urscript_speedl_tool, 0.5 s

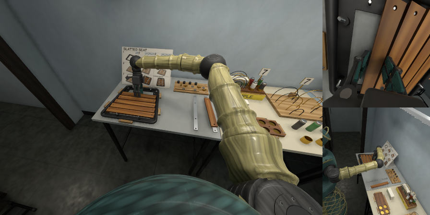R -175 566 719, -4 98 -21, -18 -21 -96, 46. Base. Head -18 45. Camera 593, 0 71 71, 100 0 0

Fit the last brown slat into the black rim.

speedl(in_tool([0.016, 0.018, -0.075, 0.01, 0.00, -0.02]), a=5)
rq_move(149)
set_base([0.000, 0.000, 0.000])
set_head([0.00, 0.00])
